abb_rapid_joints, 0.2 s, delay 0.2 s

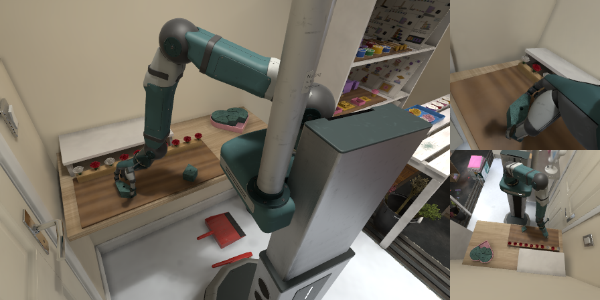R joints -52 65 104 -30 30, 388 463 45, -15 29 -95, 88 47 0, 52, tips 15 0 124, 15 92 126, 6 43 71. Torso joints 833. Base. Camera -331 417 734, 70 -36 -61, -41 -91 6
MoveAbsJ [-51.6,64.8,103.8,-29.7,29.7], vmax, fine, tool0;
g_MoveTo 52.1;
Set_thumb [15.3,0.3,124.2];
Set_index [14.9,91.7,125.6];
Set_middle [6.5,43.1,71.0];
Set_torso [832.9];
Set_base [0.0,0.0,0.0];

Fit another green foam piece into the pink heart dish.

MoveAbsJ [-50.9,68.4,106.9,-44.3,49.4], vmax, fine, tool0;
g_MoveTo 47.9;
Set_thumb [15.3,3.1,124.4];
Set_index [14.9,89.0,125.9];
Set_middle [6.5,43.1,71.4];
